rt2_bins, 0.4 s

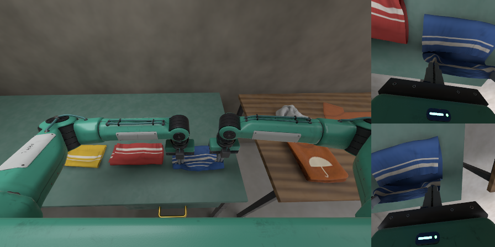R 432 -151 901, -8 -1 -100, 1 -100 0, 2. L 427 21 897, -8 0 -100, 1 -100 0, 3. Base. Head 0 50. Camera 130 0 1504, 64 0 -77, 0 -100 0

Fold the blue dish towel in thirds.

0 153 128 125 128 168 128 254 152 129 125 128 168 128 244 128 128 128 128 128
